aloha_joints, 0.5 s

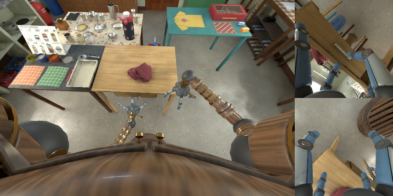R joints 71 43 -104 112 42 -96 -46, 533 -246 231, 0 0 -100, 0 100 0, 195, tips 0 -110 179, 109 0 179, 0 109 179, -109 0 179. L joints -17 -24 -4 91 -75 -22 86, 536 153 78, 89 4 -46, -46 -6 -89, 40, tips 0 30 179, 140 0 163, 0 -29 179, -146 0 157. Torso joints 538. Base. Camera 96 0 1077, 44 2 -90, 4 -100 0
[-0.293, -0.410, -0.076, 1.586, -1.306, -0.385, 1.495, 0.20, 0.000, 0.030, 0.179, 0.140, 0.000, 0.163, 0.000, -0.029, 0.179, -0.146, 0.000, 0.157, 1.248, 0.754, -1.822, 1.952, 0.732, -1.683, -0.808, 1.00, 0.000, -0.110, 0.179, 0.109, 0.000, 0.179, 0.000, 0.109, 0.179, -0.109, 0.000, 0.179, 0.538, 0.000, 0.000, 0.000]

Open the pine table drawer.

[-0.312, -0.403, -0.050, 1.542, -1.506, -0.329, 1.640, 0.20, 0.000, 0.030, 0.179, 0.146, 0.000, 0.157, 0.000, -0.030, 0.179, -0.146, 0.000, 0.158, 1.248, 0.754, -1.822, 1.952, 0.732, -1.683, -0.808, 1.00, 0.000, -0.110, 0.179, 0.109, 0.000, 0.179, 0.000, 0.109, 0.179, -0.109, 0.000, 0.179, 0.538, 0.000, 0.000, 0.000]
